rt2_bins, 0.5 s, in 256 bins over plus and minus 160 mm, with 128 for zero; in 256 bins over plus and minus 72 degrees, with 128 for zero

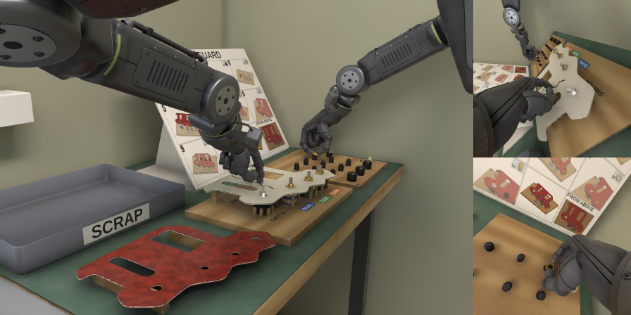R 623 -282 6, -17 13 -98, 98 12 -16, 5, tips 14 25 91, 15 47 91, 6 38 52, -9 36 47, -18 35 43. L 474 59 34, 14 1 -99, -39 92 -5, 0, tips 27 -66 80, 25 -95 101, 5 -33 54, -8 -32 50, -19 -32 46. Base. Camera -68 461 273, 78 -57 -26, -59 -81 1

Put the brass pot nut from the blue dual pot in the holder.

0 128 128 128 128 128 128 203 127 121 128 127 135 129 128 128 132 128 127 130 128 127 130 128 128 128 128 128 128 254 128 128 128 127 130 128 128 128 128 128 128 128 128 128 128 128 128 128
